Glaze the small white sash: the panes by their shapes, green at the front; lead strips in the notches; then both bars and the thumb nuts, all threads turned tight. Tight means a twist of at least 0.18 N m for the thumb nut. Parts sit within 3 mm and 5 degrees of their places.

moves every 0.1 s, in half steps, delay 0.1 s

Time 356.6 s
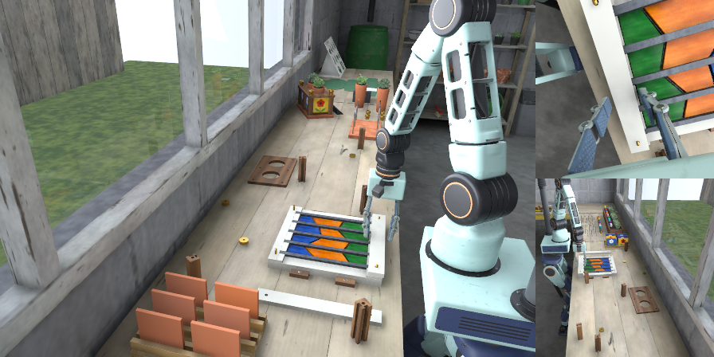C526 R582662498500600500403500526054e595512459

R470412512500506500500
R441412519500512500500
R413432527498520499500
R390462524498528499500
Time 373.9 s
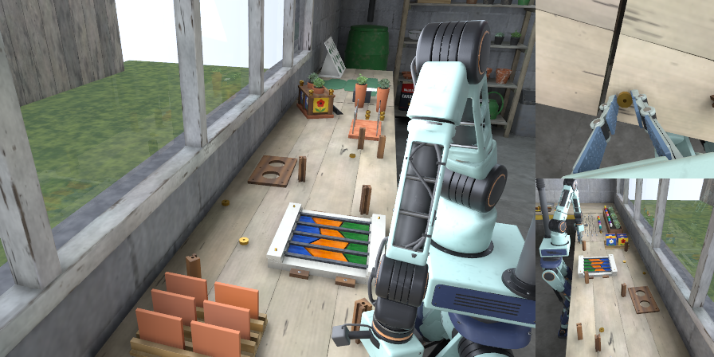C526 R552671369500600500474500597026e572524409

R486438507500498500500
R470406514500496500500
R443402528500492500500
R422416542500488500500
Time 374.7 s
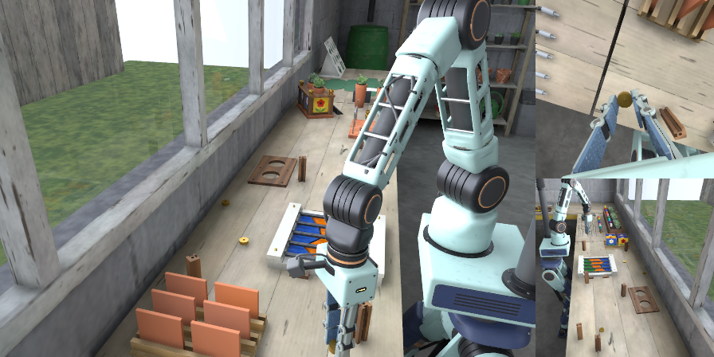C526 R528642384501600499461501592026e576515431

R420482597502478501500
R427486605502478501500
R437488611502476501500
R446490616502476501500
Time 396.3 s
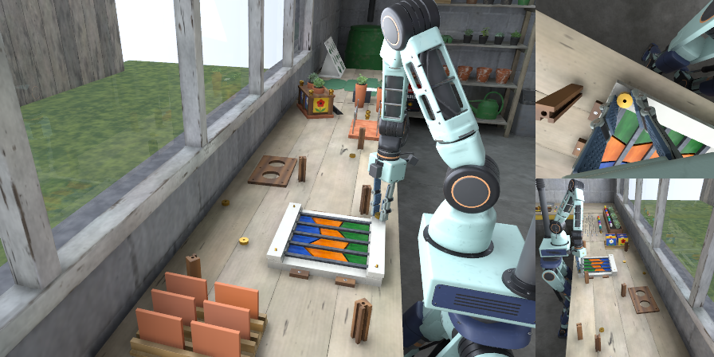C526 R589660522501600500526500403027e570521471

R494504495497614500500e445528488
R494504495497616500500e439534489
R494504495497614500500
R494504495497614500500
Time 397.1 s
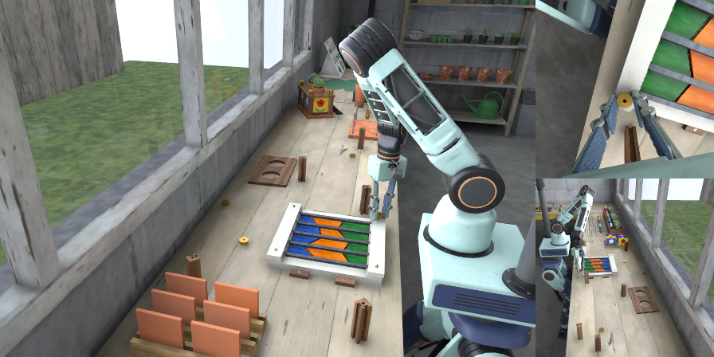C526 R589660522501600501401501488027e548535466

R494504495497604500500e458544494
R494504495497590500500e465540495
R494504495497554500500
hold
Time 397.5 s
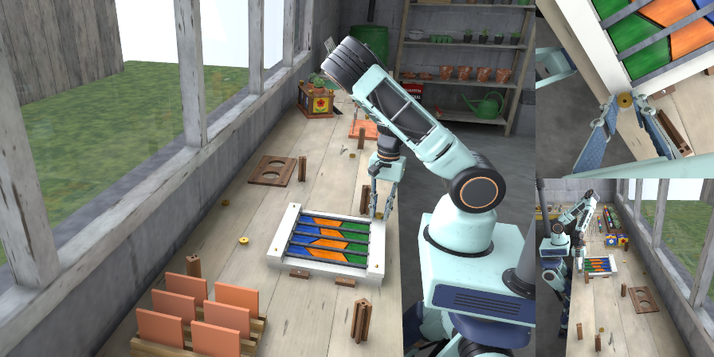C526 R589660522501600501417500556027e542542465

hold
hold
R494504495499476502510
R494504495499448502500
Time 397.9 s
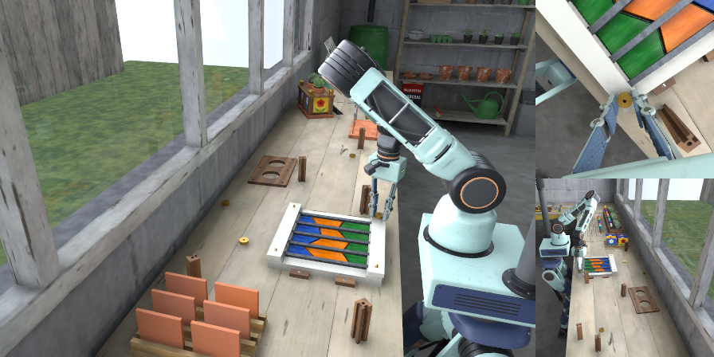C526 R589660522501600501418500557027e542541464

R495504496499418502500
R503500500499398502500
R503500500499386502500
R500500500502386501500e539464509
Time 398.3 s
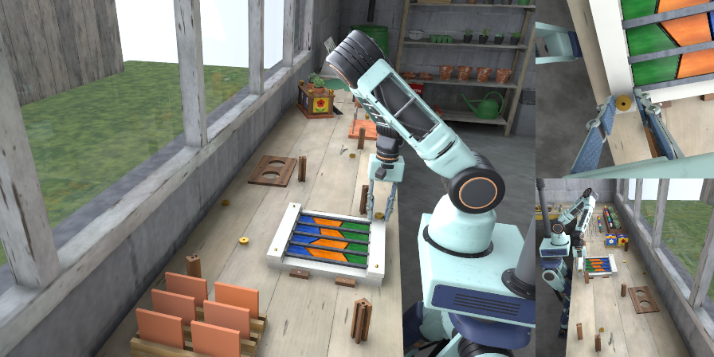C526 R588661522500600500400500497037e550534467

R500500500502386501500
R500500500500386500500
R499498502502388501500
R500498500502388501500
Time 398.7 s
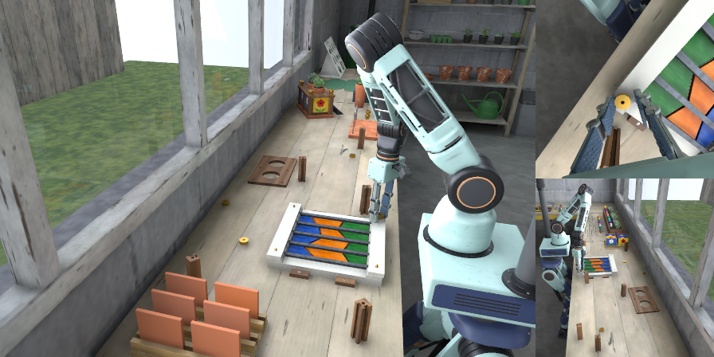C526 R588661522500600500437500422037e559526469

R501500498500386500500
R500500500500384500500
R499500502502386501500
R500498500502388501500
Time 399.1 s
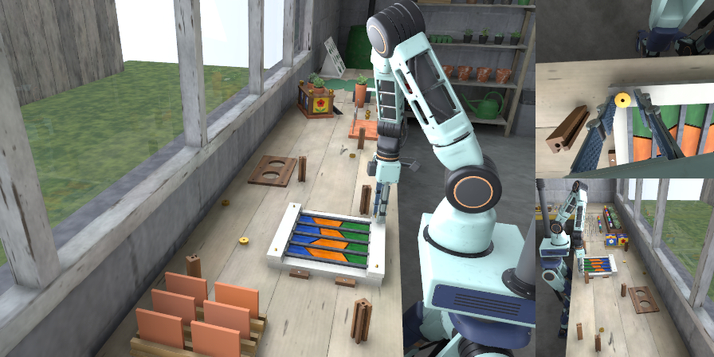C526 R588661522501600500517500402037e570520471

R500498500500388500500
R500500500500386500500
R502500501500386500500
R503498500500386500500
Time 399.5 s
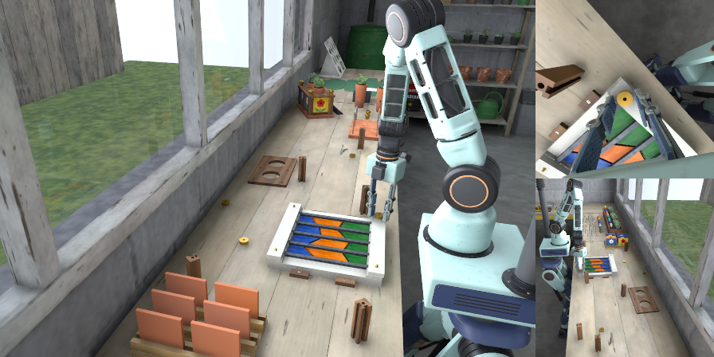C526 R588661522501600500585499448037e579517474

R500498500502386501500
R500500500500388500500
R502500501500388500500
R500500500500388500500
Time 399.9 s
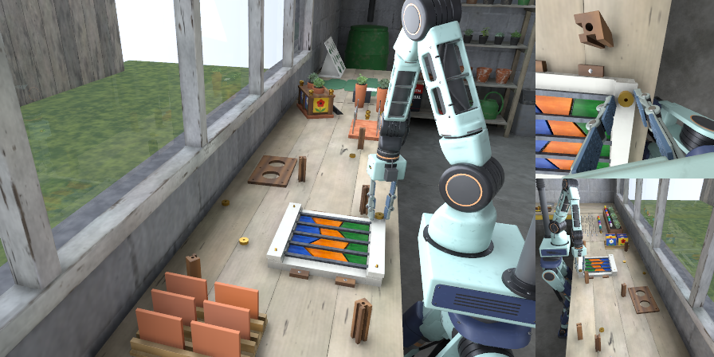C526 R588661522501600500595499530037e587515476

R500500500500386500500
R500500500500388500500
R502500501500386500500
R500500500500388500500
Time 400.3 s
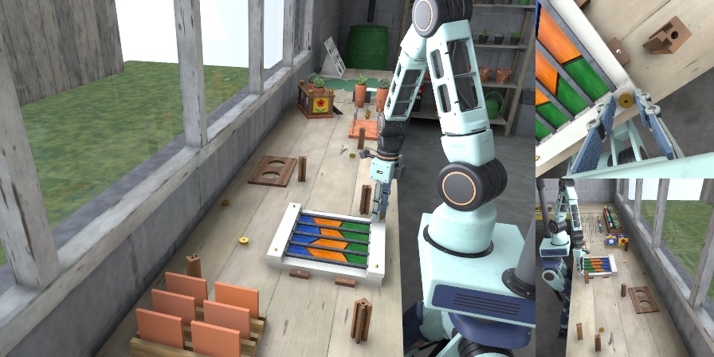C526 R588661522500600500540500592037e593514478

R500500500500388500500
R500500500500386500500
R502498501500386500500
R502498501500386500500
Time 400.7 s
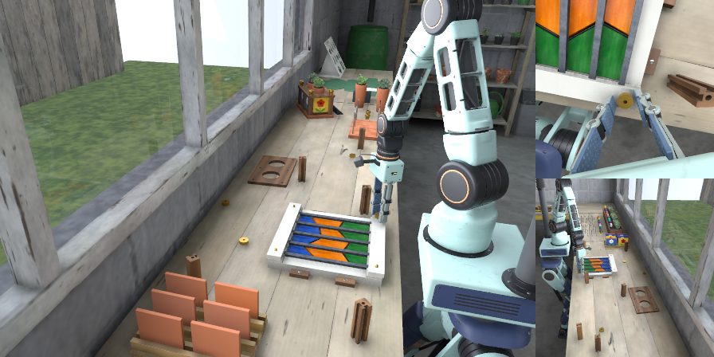C526 R588661521500600500457500590037e598514479

R500500500500388500500
R500500500500388500500
R500500500500396500500
R500500500500410500500
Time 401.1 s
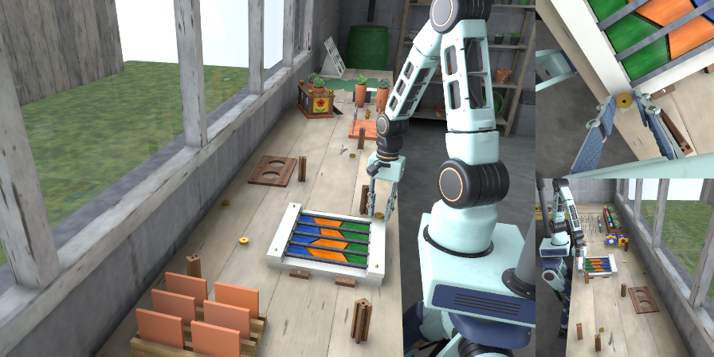C526 R588661522500600500404500529037e603514480

R500500500500446500500
hold
hold
hold
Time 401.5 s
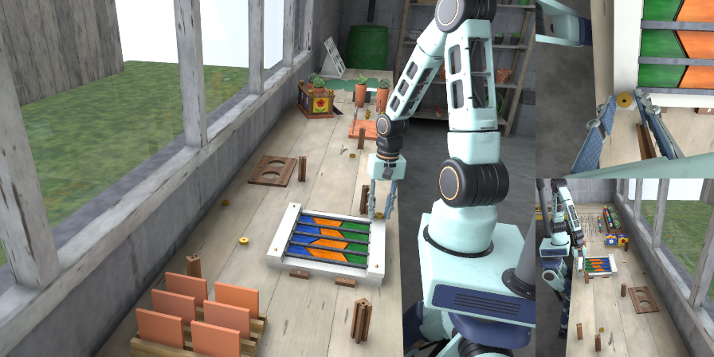C526 R588661522500600500400500496037e604514481

R500500500500524500481
R500500500500552500500
R500500500500582500500e477500494
R498500499500604500500
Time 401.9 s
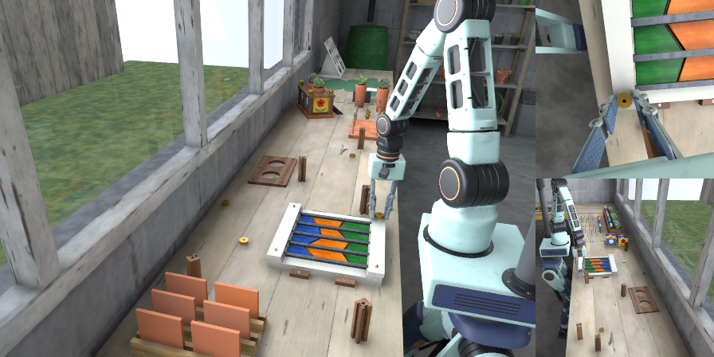C526 R588661522500600500402500522026e602514480

R498500499500614500500
R498500499500616500492
R498502499500616500500
R498502499500616500500
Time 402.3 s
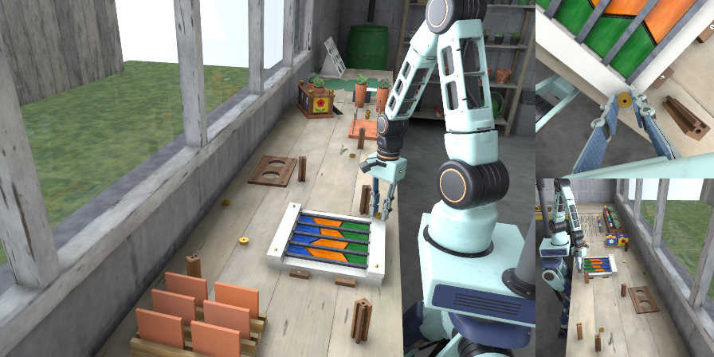C526 R588661522501600500452501588025e597514479

R498502499500614500500
R497502497500614500500
R497502497500614500500
R497502497500616500500
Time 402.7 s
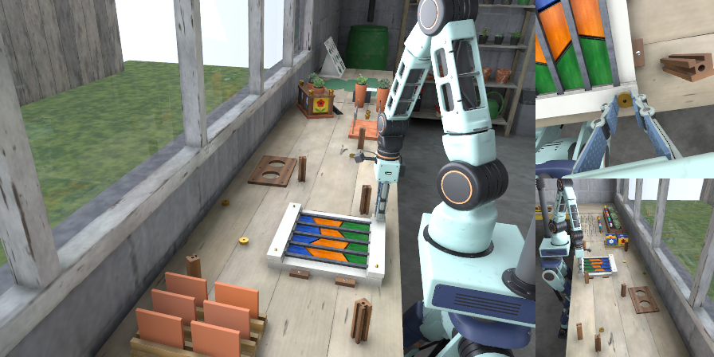C526 R588661522501600500535500594025e592514477

R497502497500616500500e466506491
R497502497500616500500
R495502496500614500500
R495502496500616500500
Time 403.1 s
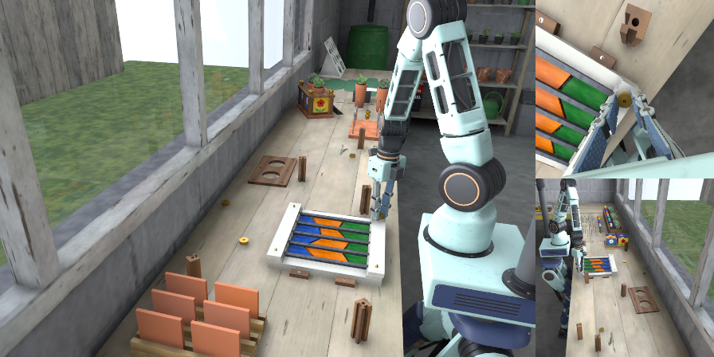C526 R589661522501600500594499534025e585516475

R495502496499616502500
R495502496499614502500
R495504496499614502500
R495504496497616500500e454516490
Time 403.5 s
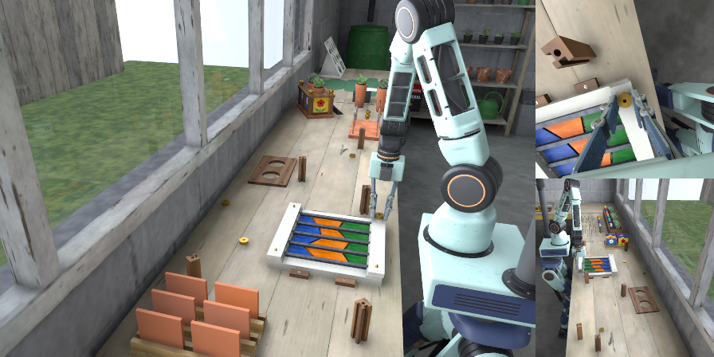C526 R589660522501600500587500451025e578517473

R494504495497616500500
R494504495497616500500
R494504495497616500500
R494504495497614500500
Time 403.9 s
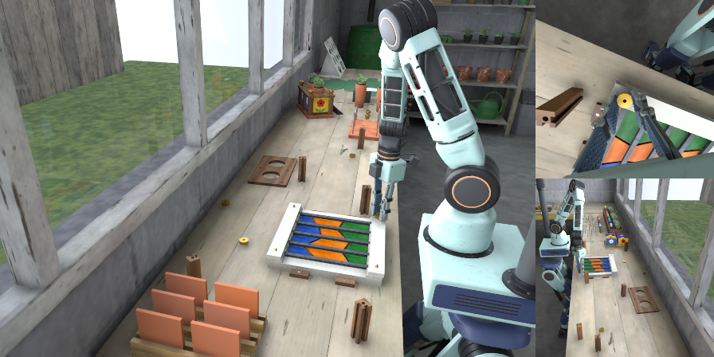C526 R589660522501600500518500402025e568521471

R494504495497614500500e442532489
R494504495497612500500
R494506495497606500500
R494506495497590500500
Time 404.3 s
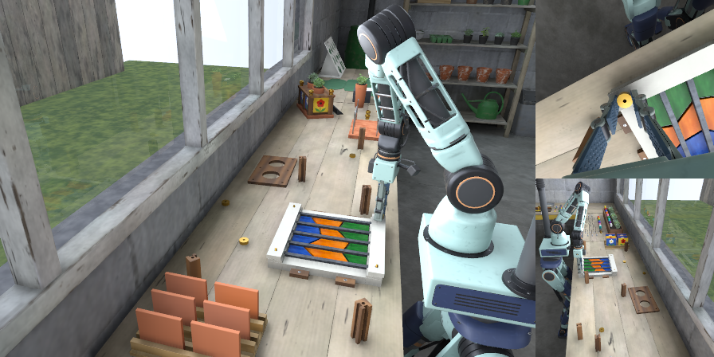C526 R589660522501600501439501421025e557528468

R494504495497556500500
hold
hold
hold
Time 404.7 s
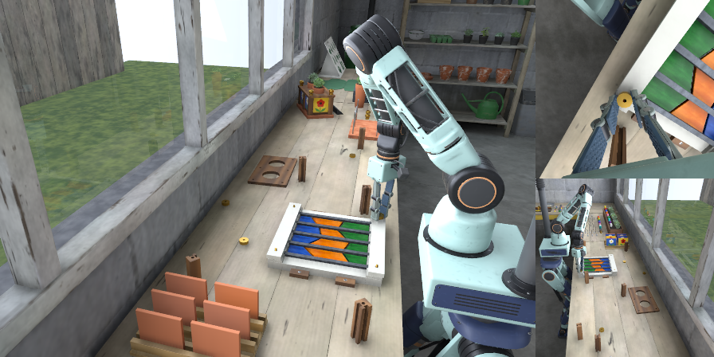C526 R589660522501600501416501445025e554530467

R494506495497524503500
R494506495497550503500
R495506493497576500500
R496504492497594500500
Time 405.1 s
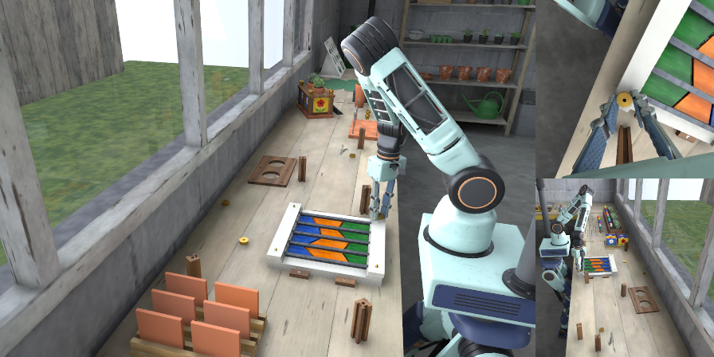C526 R589660523501600501406501467027e550533467

R496504492497596500500
R495504493497584500500
R495504496497552500500e477524497
hold
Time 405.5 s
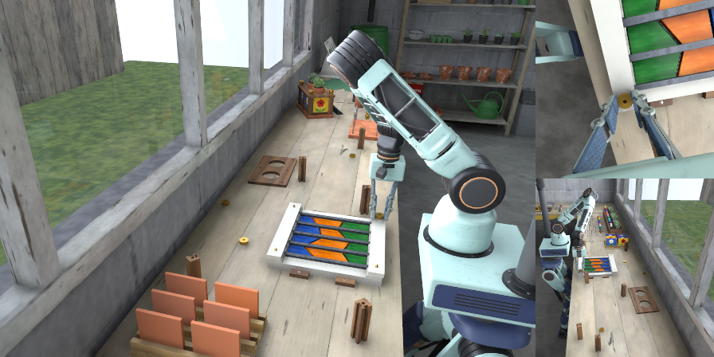C526 R589660522501600500404501529026e544539465

R496504499499504502500
hold
R496504499499500502516
hold
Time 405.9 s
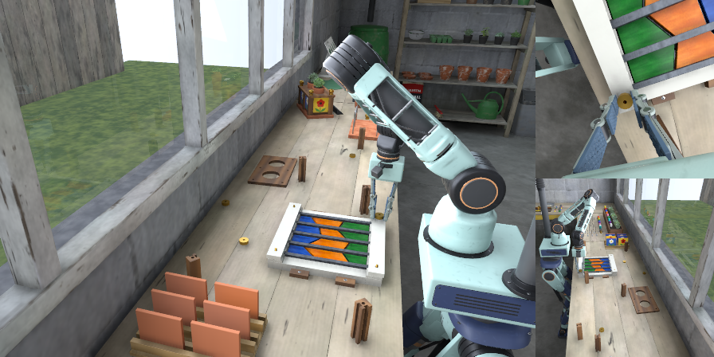C526 R588660522501600500406501533027e544540465

R498502499
hold
R503500497
R501494498
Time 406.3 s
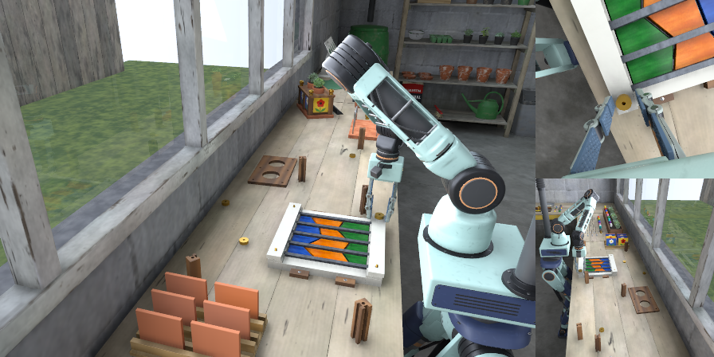C526 R588661522500600500406500533042e544539465

R498480499
R487446497500492500500
R471418494500478500500
R443428487500452500500
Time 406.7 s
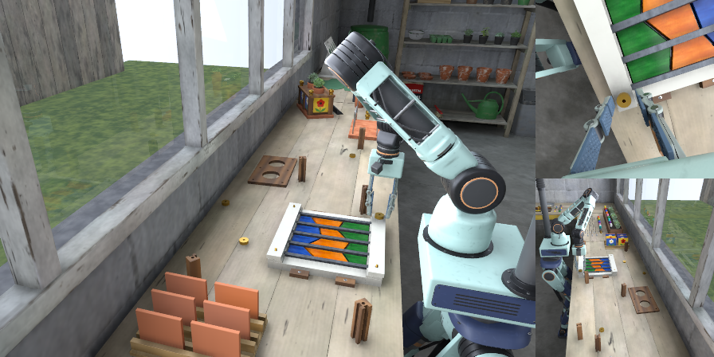C526 R586653521500600500404500528042e547534456

R419454482500428500500
R409478482500412500500
R413494483500408500500
R420500484499408502500
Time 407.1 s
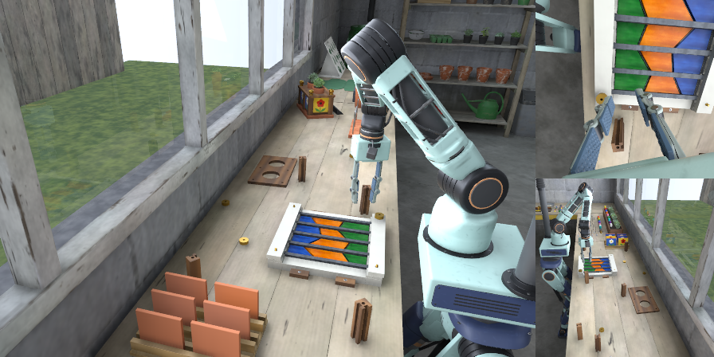C526 R569644518501600500403501474042e552529443

R426500486499408502500e522480489
R430500487500410503500e522482495
R432500485500408503500e523482501
R436498486500410503500
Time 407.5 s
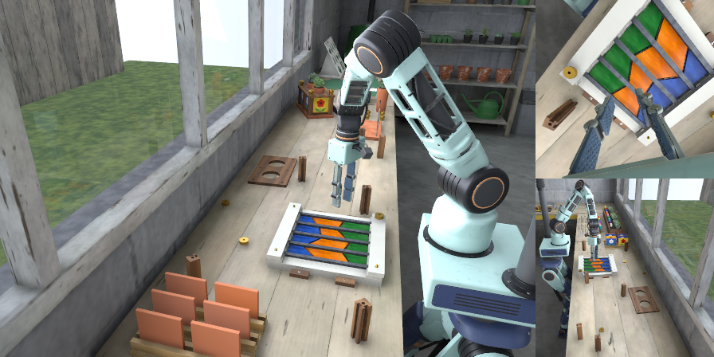C526 R553644515501600500442500418042e556525442

R436498489500410503500
R438500488499410502500
R438500488500408503500
R439498489500408503500
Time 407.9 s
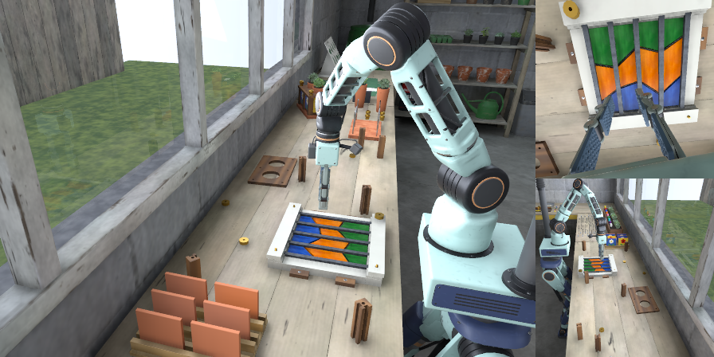C526 R539644512501600500508500400042e560522444

R439498489500408503500
R438500488500410500500
R438500488500410500500
R436500486500408503500
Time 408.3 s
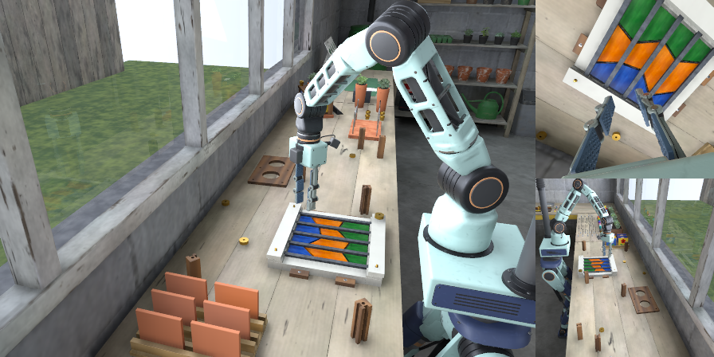C526 R525644509501600500570499428042e559523447

R435498488500408503500
R432498488500410503500
R428500487499408502500
R423502486500408500500e474520513
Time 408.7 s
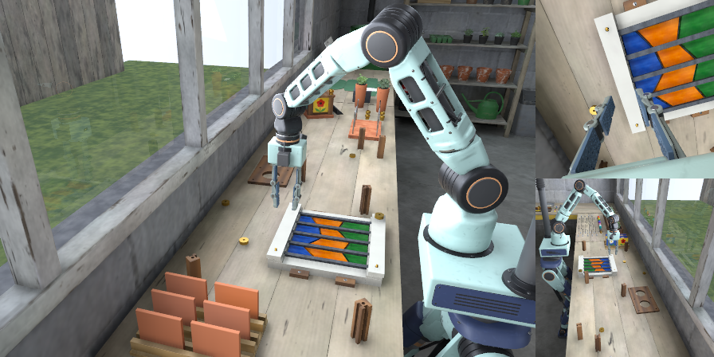C526 R511644506500600500599500489042e557525451

R417506484502410501500e470526512
R413528480500412503500e460536517
R413550483499420502500
R432570488499442502500
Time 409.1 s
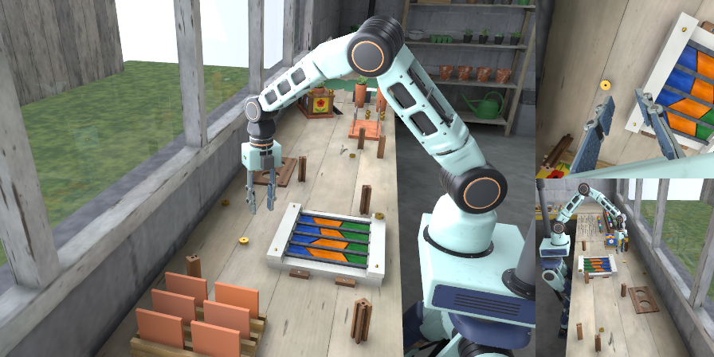C526 R493648503501600500585499553042e548533455

R455576492500466503500
R478562495500486503500
R493540499
R502520501
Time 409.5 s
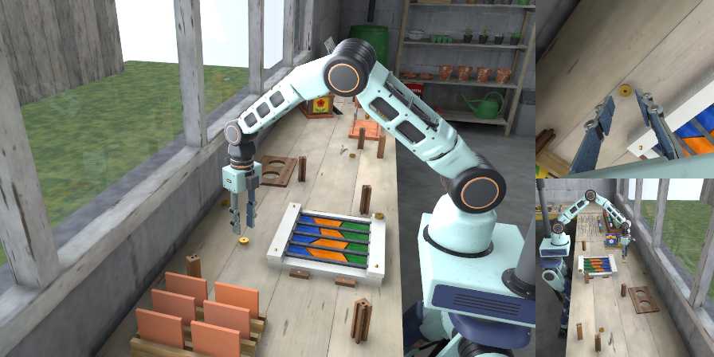C526 R484662501501600500570500571042e541541458

hold
R500500500
hold
hold
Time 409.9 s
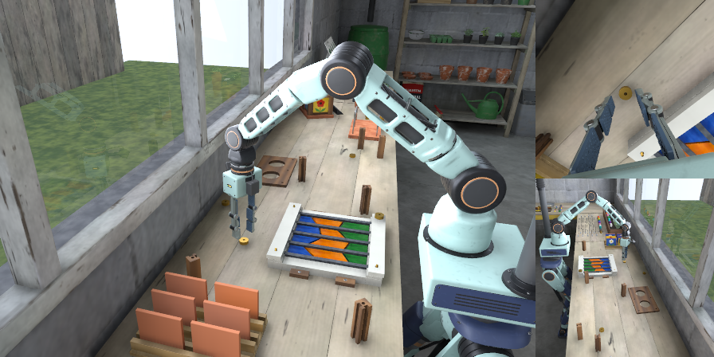C526 R484664501500600500571500571042e541541458

R502506501
R502512501
R500522503
R500528503
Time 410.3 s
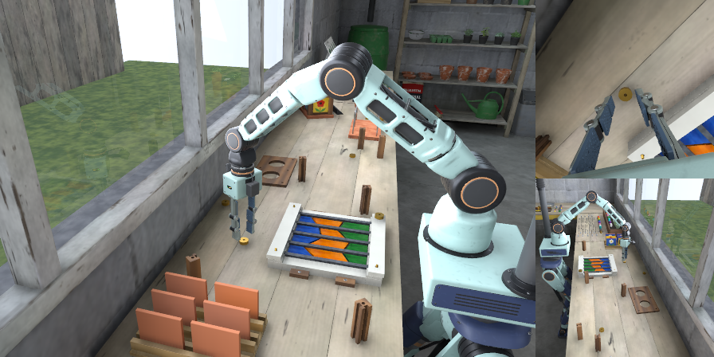C526 R484666502500600500571500571042e540542458

R502528501
R500522500
R500514500
R500510500
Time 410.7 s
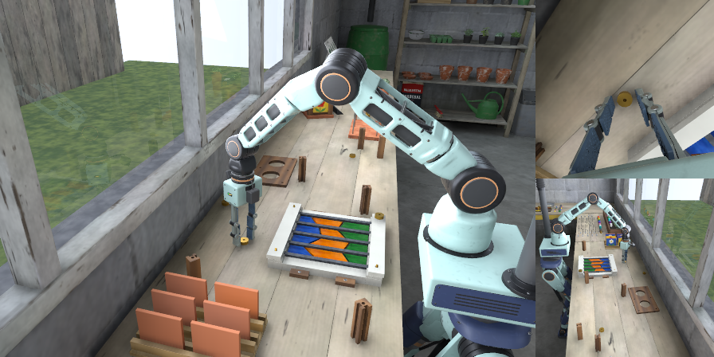C526 R485671502500600500571500571042e538545459

hold
hold
hold
R500500500500498500476
hold
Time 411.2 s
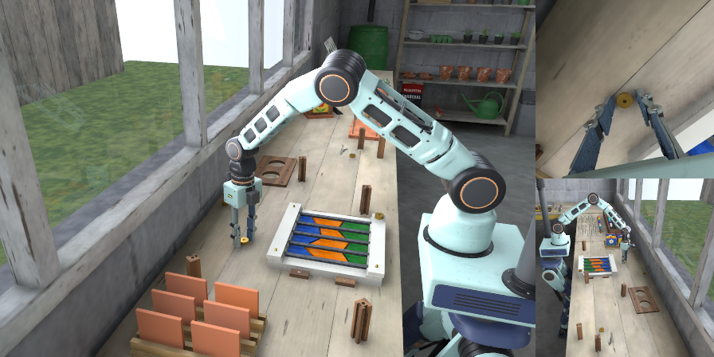C526 R485672502500600500571500571042e538545459

hold
hold
hold
hold
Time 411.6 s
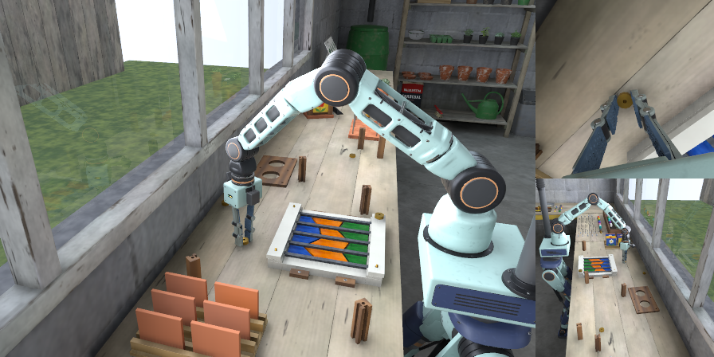C526 R485672502500600500570500571025e538545460

R500500500500500500492e504496508
Re514490530
Re522488546
R500498503e523488550
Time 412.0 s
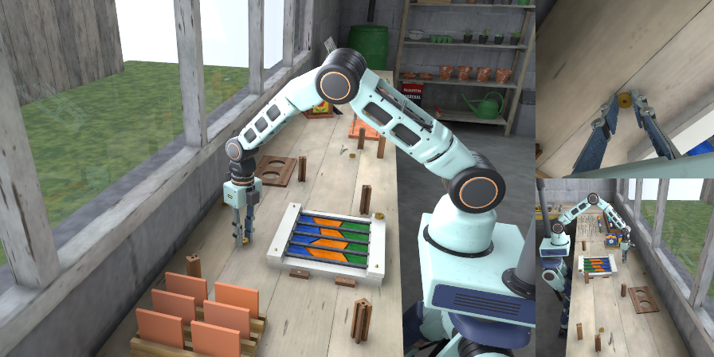C526 R485672502500600500570500571025e540544465

R500498503500502500500e524490553
Re524494553
Re525498552
Re523502550
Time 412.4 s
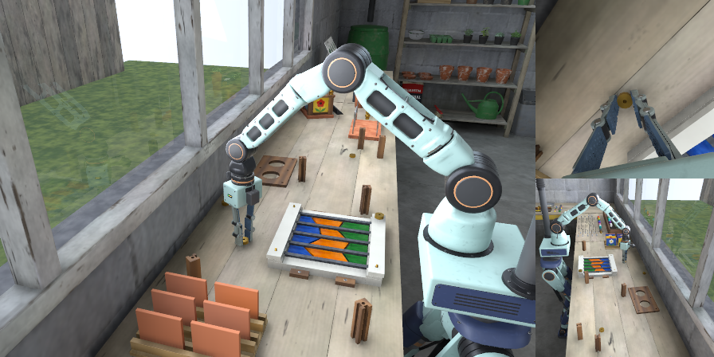C526 R485672502500600500571500571025e545543476

Re523504550
R502500501500500500500e524506553
R500500503e524510553
R499494502e523508542
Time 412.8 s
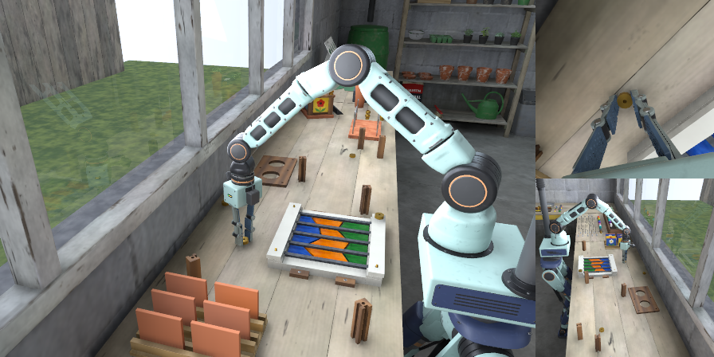C526 R485672502500600500571500571025e550544487

R500486500e515500520
R505464494500496500500e518480500
R512428482500486500500e533454485
R528406463500470500500e550436477
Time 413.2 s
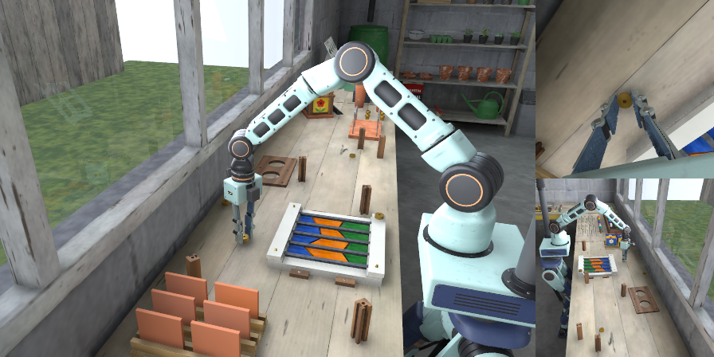C526 R485666501500600500569500572025e555539488

R544410440500448500500e560432471
R555428423501428498500e563438471
R557442418500414497500
R559454419500406497500
